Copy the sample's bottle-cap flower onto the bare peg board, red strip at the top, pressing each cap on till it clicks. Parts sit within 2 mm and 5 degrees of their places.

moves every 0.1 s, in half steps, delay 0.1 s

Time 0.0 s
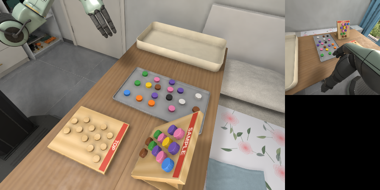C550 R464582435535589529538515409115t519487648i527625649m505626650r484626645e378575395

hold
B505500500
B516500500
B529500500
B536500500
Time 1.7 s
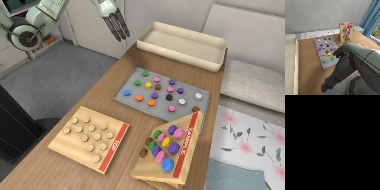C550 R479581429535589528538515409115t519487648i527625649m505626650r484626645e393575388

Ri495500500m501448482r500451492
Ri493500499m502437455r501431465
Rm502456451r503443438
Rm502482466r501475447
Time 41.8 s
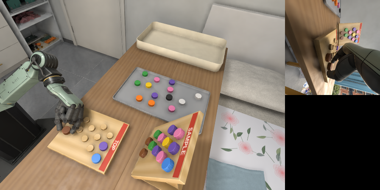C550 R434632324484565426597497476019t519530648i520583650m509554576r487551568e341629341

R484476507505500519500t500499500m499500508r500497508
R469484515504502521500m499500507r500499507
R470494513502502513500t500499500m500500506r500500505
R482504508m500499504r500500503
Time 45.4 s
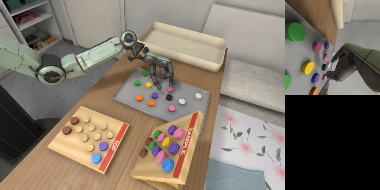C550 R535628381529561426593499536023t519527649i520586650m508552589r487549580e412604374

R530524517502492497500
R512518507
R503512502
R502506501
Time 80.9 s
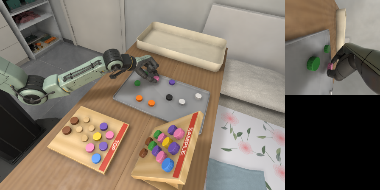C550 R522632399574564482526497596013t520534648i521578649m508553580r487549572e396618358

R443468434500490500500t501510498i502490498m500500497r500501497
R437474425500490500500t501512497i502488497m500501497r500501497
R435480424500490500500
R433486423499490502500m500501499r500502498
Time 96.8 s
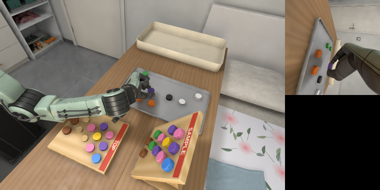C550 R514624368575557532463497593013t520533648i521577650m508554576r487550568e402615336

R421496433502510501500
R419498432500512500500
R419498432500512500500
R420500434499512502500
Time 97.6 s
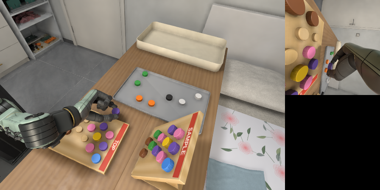C550 R475623336580557517482497598013t520533648i521577650m508554576r486552567e371627333

R423510433499510502500
R428514436502512501500
R435518445500510500500
R454518460499508502500
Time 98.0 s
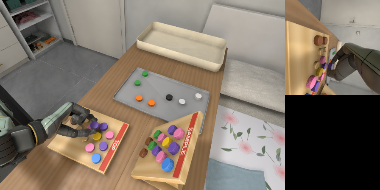C550 R458625322582557510490496599013t520533648i521577650m508554576r486552567e361629336

R473516475
R486514488499502502500
R494510494t501512497i502489497
Rt501508498i501493498
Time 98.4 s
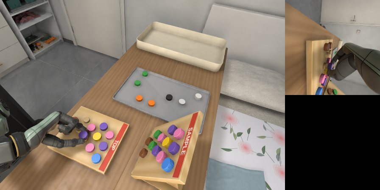C550 R450628315582557507494497600013t520533648i521577650m508554576r486552567e357629338

Rt500506499i500494499m500500501
Rr500499501
hold
R500502500t501505499i501495499
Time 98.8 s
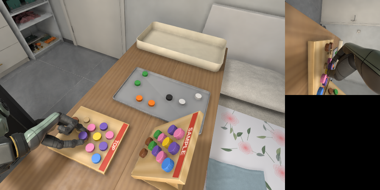C550 R450629315582557507494497600014t520533649i520578650m508554576r486552567e357629338

R501510498t500501500i500499500r500501500
R503518499t500499500i500501500r500501499
R502520501
R500516500t500499500i500501500
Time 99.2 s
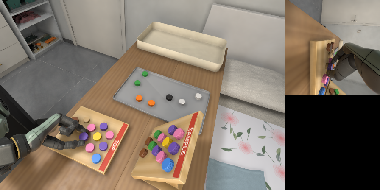C550 R450630315582558507494497600015t520532649i520579651m508554576r486552568e356629339

Rt500499500
R500502500t500497500i499503500
R500500500t500496500i499503500
R500494500498500499500t500498500i499503500r500500501
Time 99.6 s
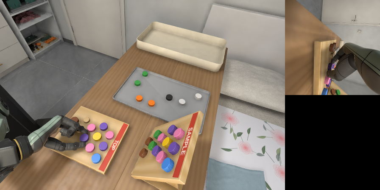C550 R450633315582557507494497600017t520531649i520580651m508554577r486552567e356629340

R499482502491500500500m500501504r500498505
R499474497484500500500i500501499m500500507r501497508
R499476481480500498500r501497508
R499484465482500499500m500499507r500499506
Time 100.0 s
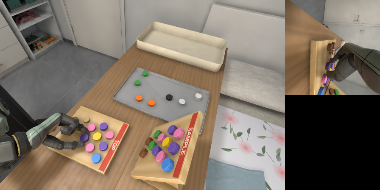C550 R450630315582558504494502600022t519528649i520584651m508554579r486550571e356629339

R498494467488500500500m500498505r500500504
R498506478m500499504
R500520491m500500503r500500502
R500526500
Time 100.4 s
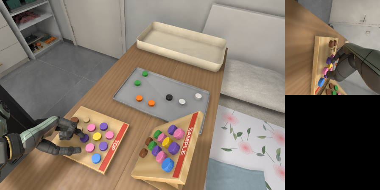C550 R450628309582557498494512599021t519528649i520584650m508552587r487549578e358629336

R499522502
Ri500500501
R501520498
Ri500501501
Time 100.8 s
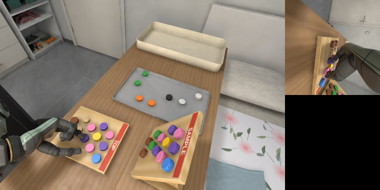C550 R450629308583556499494512599020t519528649i520583649m508552589r486549580e358629337

R503516499t500499500i500503501
R503500499
R507482508
R522470538498496503500t500499500i500503500
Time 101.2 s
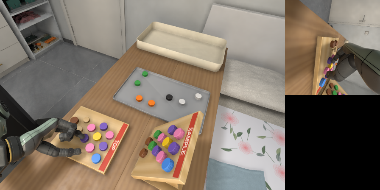C550 R450629308582557499494511599021t519528649i520584650m508552589r486549580e358629336

R536470566501494503500i500500499
R545480583503492504500
R551486589503492502500
R554492592503492502500
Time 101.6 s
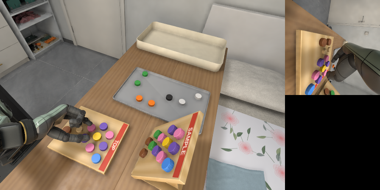C550 R457623321581559502490511599023t519527649i520586650m508552589r486549580e361629336

R553494594503490502500
R551496593505490503500
R552498591505490503500
R552498591506490501500
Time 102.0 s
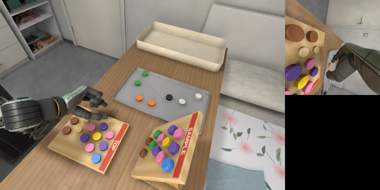C550 R469622341579561508484508598023t519527649i520586650m508552589r486549580e367628337

R552500591506490501500
R554500592505492503500
R553502594505492503500
R551504593505490503500
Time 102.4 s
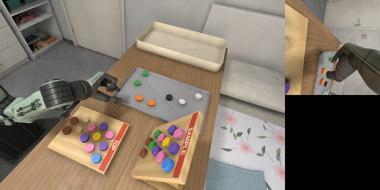C550 R481622362576563514477505597023t519527649i520586650m508552589r486549580e376626340

R552506591505490503500
R554508592505492503500
R554510592505492503500
R552512591503490502500
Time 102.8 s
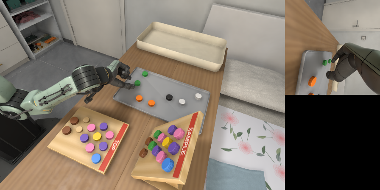C550 R493624383573565521471502596023t519527649i520586650m508552589r486549580e387623344

R551516589503490502500
R549522585505492503500
R543526575505494503500
R530526553504496500500
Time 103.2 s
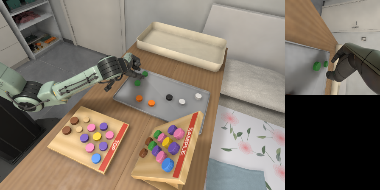C550 R503627400570566527465499594023t519527649i520586650m508552589r486549580e398618350

R516522529503496499500
R508516511
R503510504
hold
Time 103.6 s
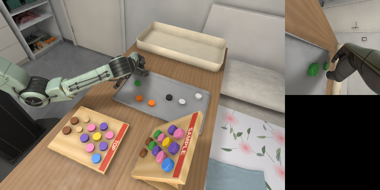C550 R509632411569566530462497593023t519527649i520586650m508552589r486549580e402615353

hold
R498504499t500501500
R499514497t500504500i500497500
R499524497t500505500i500494500
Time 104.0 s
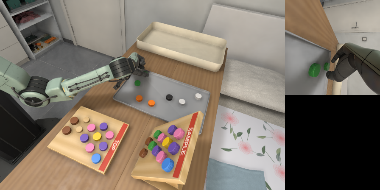C550 R509633411569566530462497593023t519527649i520586650m508552589r486549580e402615353

R501518498t500505500i501491500
R500506500t500504500i500496500
Rt500504500i500496500
Rt501503499i500497499r500500499
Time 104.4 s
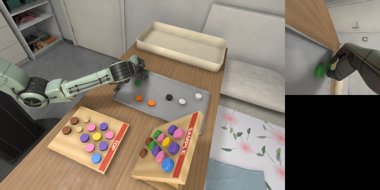C550 R508637411569566530462497593015t519532649i521579650m508552589r486549580e401616353

Rt501508498i501491498m500500497r500500497
Rt502513496i502487496m500499496r500500496
R501498498m500500496r500500496
R497486494500502500500t501514497i502487497m500500496r500500497
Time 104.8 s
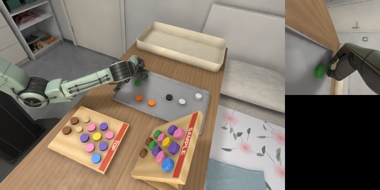C550 R508637411569566530462497593012t519533648i521578650m508552587r486549577e401616353

R488472484500504500500t501509498i501491498m500500496r500500497
R472464464500506500500t501505499i501495499m500500496r500500497
R456462443500510500500t501506499i501494499m500500496r500501497
R445468430500514500500m500500496r500501497
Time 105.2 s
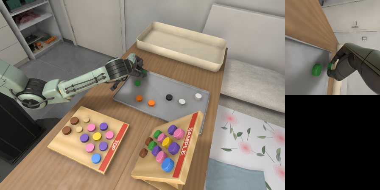C550 R507632408570566529464497593012t519534648i520578650m508552582r487549573e398617351

R439474422500514500500t501508498i501492498r500501497
R436482418500516500500t500509498i501490497m500501498r500501497
R437486416499516502500t501511498i502489497m500501498r500501498
R437490416499516502500t501512497i502488497m500501498r500502499
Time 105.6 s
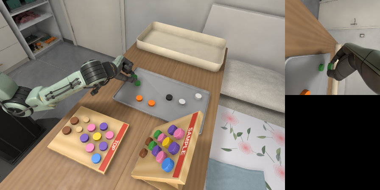C550 R494626392573565522474497596013t519533648i521578650m508552578r486550569e385624346

R437492416500516500500t501514497i502487497m500501499r500501499
R434494417500516500500
R435496415499516502500
R437498416499516502500
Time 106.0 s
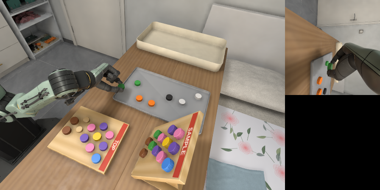C550 R478623370575565512487496599013t519534649i521577650m508554576r486552567e370628342

R437500416499516502500
R435502415499518502500
R435504415497518501500
R437506416497516501500
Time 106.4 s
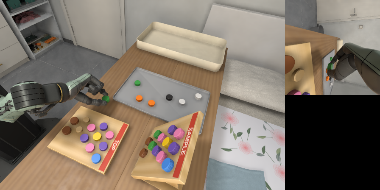C550 R464623351575566503499496600013t519534649i521578650m508554576r486551567e356629343

R439510417499516502500
R441516421499516502500
R446518428499516502500
R460518448499512502500
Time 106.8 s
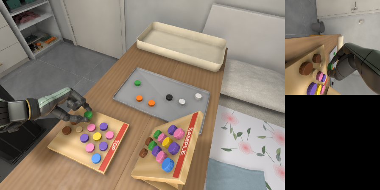C550 R450624333575565494511496599013t519534649i521578650m508554576r486551567e347629348

R476518468497508501500
R488514484
R495510493499502502500t502511497i501489496
Rt502507499i501493498
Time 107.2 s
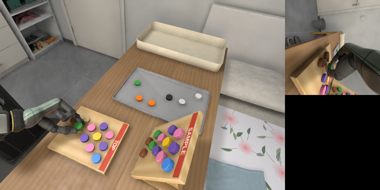C550 R443628325575565489517497599013t519534649i521578650m508554576r486551567e344629352

R500502500t502505499i501495499
Rm500500501r500500501
Rt500506499i500494499
Rt500504499i500495499
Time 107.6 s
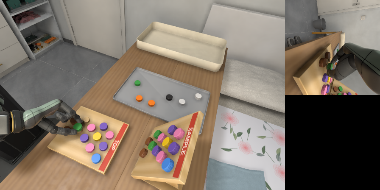C550 R443629325575566489517497598014t520533649i521578650m508554576r486551567e344629352

R500508500t500501500i500498500
R501516498t500499500i501500500m500500499r500500499
R500518500i500501500
R500514500t500499500
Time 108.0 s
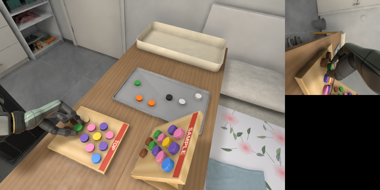C550 R443630325574566489517497598015t520532649i520579651m508554577r486552568e343629352

R500508500i500501500
Rt500497500i500503500
Rt500496500i500504500
R500496500i500505500
